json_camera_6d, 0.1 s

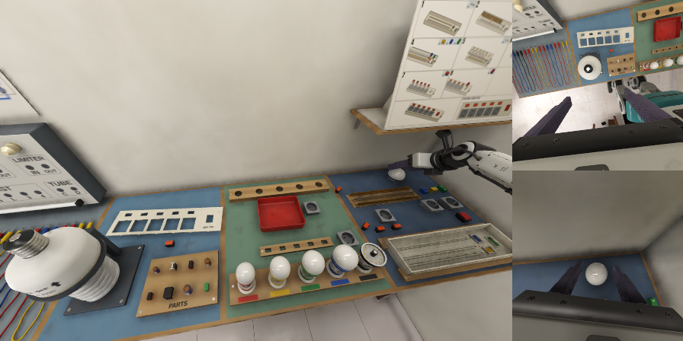R 608 -12 731, 8 12 99, 99 8 -9, 73. L -368 20 126, 0 73 68, 99 -7 7, 128. Base. Head -6 43. Camera 550, 0 -73 -68
{"right": {"position": [0.608, -0.012, 0.731], "rotation": [0.087, -0.990, 0.114, 0.993, 0.077, -0.085], "gripper": 0.073}, "left": {"position": [-0.368, 0.020, 0.126], "rotation": [-0.101, -0.679, 0.727, 0.995, -0.069, 0.074], "gripper": 0.128}, "base": [0.000, 0.000, 0.000], "head": [-0.100, 0.751]}

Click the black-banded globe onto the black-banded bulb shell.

{"right": {"position": [0.607, 0.005, 0.747], "rotation": [0.086, -0.990, 0.113, 0.993, 0.077, -0.086], "gripper": 0.073}, "left": {"position": [-0.368, 0.020, 0.126], "rotation": [-0.101, -0.679, 0.727, 0.995, -0.069, 0.074], "gripper": 0.128}, "base": [0.000, 0.000, 0.000], "head": [-0.100, 0.751]}
